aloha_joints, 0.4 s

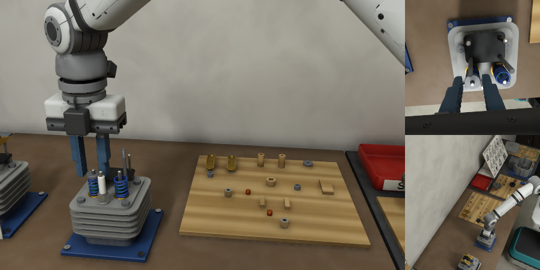R joints -56 43 76 0 61 56, 419 535 138, 0 0 -100, 0 -100 0, 27. Torso joints 534. Base. Camera -137 285 450, 91 12 -40, 13 -99 0
[-0.981, 0.757, 1.326, -0.001, 1.057, 0.977, 0.25, 0.534, 0.000, 0.000, 0.000]

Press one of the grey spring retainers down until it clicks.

[-0.979, 0.752, 1.326, 0.000, 1.061, 0.974, 0.00, 0.535, 0.000, 0.000, 0.000]
